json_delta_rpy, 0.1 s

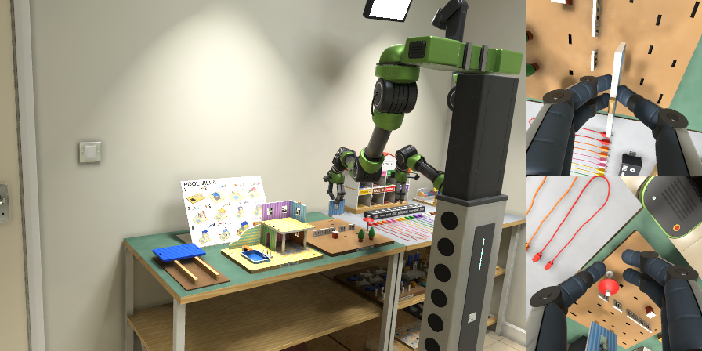R 388 -259 204, 0 0 -100, -76 66 0, 17, tips 0 -18 145, 12 17 146, -12 16 146. L 617 -75 162, -12 -1 -99, 99 2 -12, 0, tips 0 9 145, 12 -8 147, -12 -8 146. Base. Camera -923 1455 680, 80 -56 -19, -57 -82 5

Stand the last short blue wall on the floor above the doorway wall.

{"left": {"position": {"x": -1.8, "y": 10.7, "z": 20.2}, "rotation": {"roll": -0.1, "pitch": -0.2, "yaw": 3.2}}}
